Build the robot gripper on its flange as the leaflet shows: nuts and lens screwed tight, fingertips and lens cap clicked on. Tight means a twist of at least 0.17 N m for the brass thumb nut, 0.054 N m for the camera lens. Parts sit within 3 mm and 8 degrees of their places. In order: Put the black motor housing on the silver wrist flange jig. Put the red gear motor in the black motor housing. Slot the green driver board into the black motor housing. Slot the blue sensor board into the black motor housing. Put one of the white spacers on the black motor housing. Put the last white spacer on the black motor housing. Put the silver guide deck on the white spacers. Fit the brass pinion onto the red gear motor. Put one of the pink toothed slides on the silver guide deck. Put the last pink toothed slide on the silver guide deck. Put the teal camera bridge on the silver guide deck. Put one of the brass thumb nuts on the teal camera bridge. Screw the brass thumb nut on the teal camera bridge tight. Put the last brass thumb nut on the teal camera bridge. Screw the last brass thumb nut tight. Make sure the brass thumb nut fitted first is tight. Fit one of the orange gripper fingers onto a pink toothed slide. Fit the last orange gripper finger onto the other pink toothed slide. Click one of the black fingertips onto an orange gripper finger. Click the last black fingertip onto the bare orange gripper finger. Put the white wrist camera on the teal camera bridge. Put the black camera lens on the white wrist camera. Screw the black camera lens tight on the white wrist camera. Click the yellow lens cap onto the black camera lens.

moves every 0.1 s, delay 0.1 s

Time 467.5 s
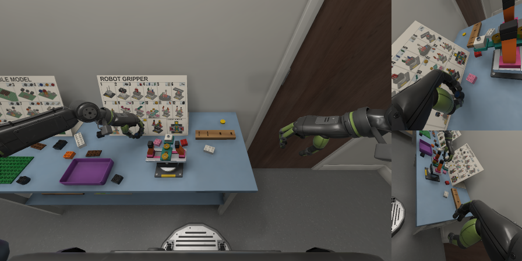C550 R576591306500600501424500565037t515521624i524573626m506573625r490540566l479539560e634552227 L434624349501600501427501432014t515467624i524438625m506438625r490457556l478458551e376560271 E500549

hold
hold
hold
hold
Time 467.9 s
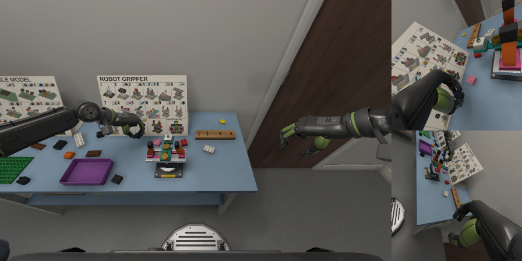C550 R576592306500600501424499565037t515521624i524573626m506573625r490540566l479539560e633552227 L434623349500600501426501432014t515467624i524438625m506438625r490457556l478458551e375560271 E500549

L508494497500504500500
L519487494500508500500
L529480491500512500500
L535477489500514500500
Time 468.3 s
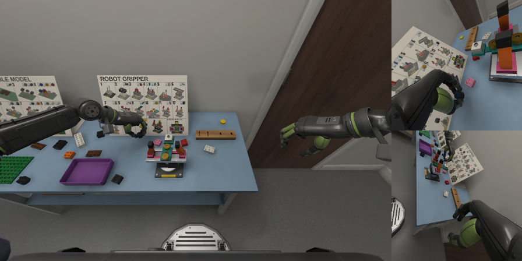C550 R576592306500600501424499565037t515521624i524573626m506573625r490540566l479539560e633552227 L440620348500600501421501438014t515467624i524438625m506438625r490457556l478458551e377559274 E500549

L539476489500515500500
L539475489500516500500
L538475489500516500500e513491519
L538476488500516500500
